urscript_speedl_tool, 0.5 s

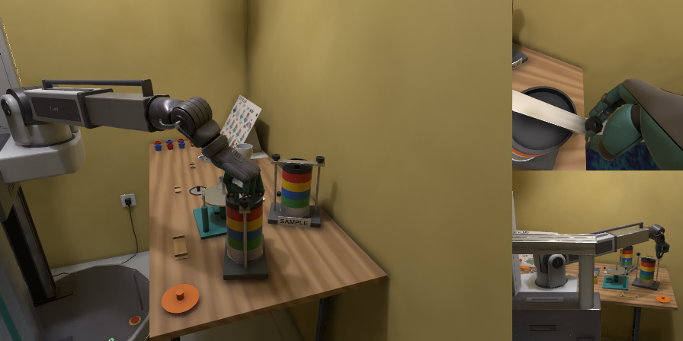R -28 359 639, -1 100 1, 98 1 -21, 20, tips 14 30 121, 24 64 122, 6 66 122, -9 31 75, -17 31 66. Base. Camera 1376, 0 40 91, 100 0 0

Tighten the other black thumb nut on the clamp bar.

speedl(in_tool([0.002, 0.002, 0.001, -0.01, 0.00, 2.07]), a=5)
rq_move(242)
set_thumb([0.000, 0.000, 0.000])
set_index([0.000, 0.000, 0.000])
set_middle([0.000, 0.000, 0.000])
set_ring([0.000, -0.003, -0.010])
set_little([0.001, -0.002, -0.012])
set_base([0.000, 0.000, 0.000])
